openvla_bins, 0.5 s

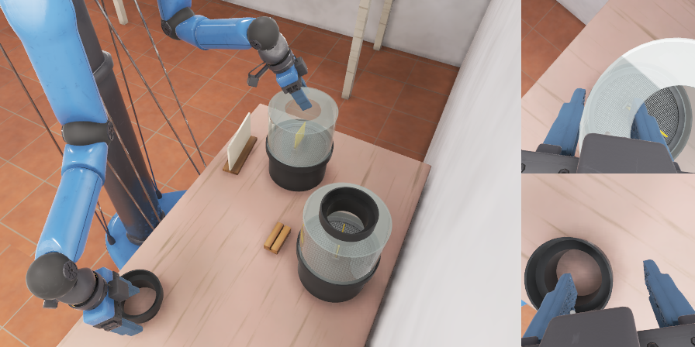R -267 284 830, 33 52 78, 27 75 -61, 74. L 119 -205 1082, 50 54 67, 2 77 -64, 48. Base. Camera 1728, 0 -63 -77

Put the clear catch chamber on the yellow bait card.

128 128 128 128 128 128 200 128 128 128 129 129 127 240 128 128 128
